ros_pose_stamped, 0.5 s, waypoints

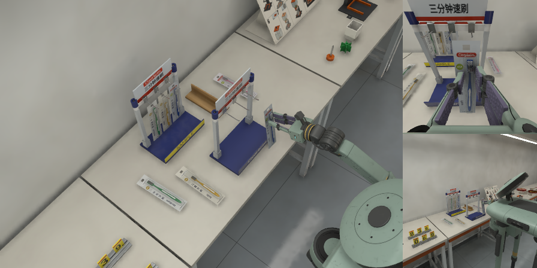R 658 -315 218, 94 -1 -35, -2 -100 -1, 24. Base. Camera 179 574 1611, 40 -40 -83, -77 -64 -6
pose: {position: {x: 0.6582, y: -0.3145, z: 0.2182}, orientation: {x: 0.823, y: -0.011, z: 0.568, w: 0.001}}
gripper: {position: 0.0237}
base: {forward: 0.0000, left: 0.0000, turn_left: 0.000}

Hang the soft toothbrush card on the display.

pose: {position: {x: 0.6979, y: -0.3257, z: 0.2222}, orientation: {x: 0.763, y: -0.013, z: 0.645, w: -0.019}}
gripper: {position: 0.0203}
base: {forward: 0.0000, left: 0.0002, turn_left: 0.000}
